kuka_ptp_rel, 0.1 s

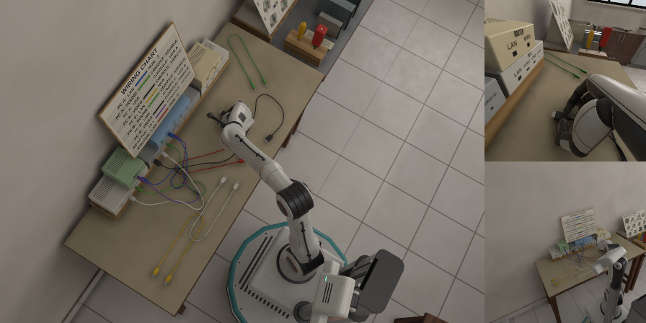R joints 26 19 107 -71 38 119, 634 -371 3, 45 -7 -89, -14 -99 0, 5, tips 24 47 154, 25 83 156, 9 63 91, -14 60 81, -31 59 74. Torso joints 375. Base. Camera 204 416 1973, 13 -31 -94, -85 -52 6

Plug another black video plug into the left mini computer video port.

PTP_REL {A1 -0.17, A2 -0.12, A3 -0.82, A4 -0.22, A5 3.51, A6 0.64}
GRIP(0.0)
SET_thumb({thumb_x -0.4, thumb_y 1.3, thumb_z -0.7})
SET_index({index_x 0.0, index_y -2.1, index_z -0.9})
